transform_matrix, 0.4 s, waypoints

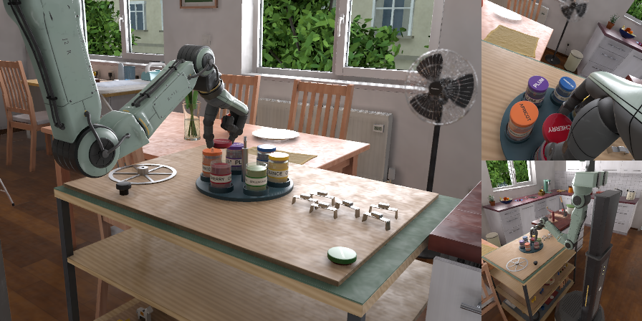R 592 75 157, 4 21 -98, 99 -15 1, 32, tips 20 21 148, 20 90 150, 8 54 76, -13 51 68. Base. Camera -305 -811 457, 71 65 -27, 67 -74 1
matrix: 0.144 0.989 0.039 0.592 0.967 -0.149 0.205 0.075 0.209 0.008 -0.978 0.157; gripper: 0.032; thumb: 0.020 0.021 0.148; index: 0.020 0.090 0.150; middle: 0.008 0.054 0.076; ring: -0.013 0.051 0.068
base: 0.000 0.000 0.000

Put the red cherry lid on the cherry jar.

matrix: 0.150 0.988 0.028 0.576 0.967 -0.153 0.202 0.061 0.204 -0.004 -0.979 0.133; gripper: 0.017; thumb: 0.021 0.040 0.145; index: 0.022 0.070 0.146; ring: -0.013 0.052 0.068
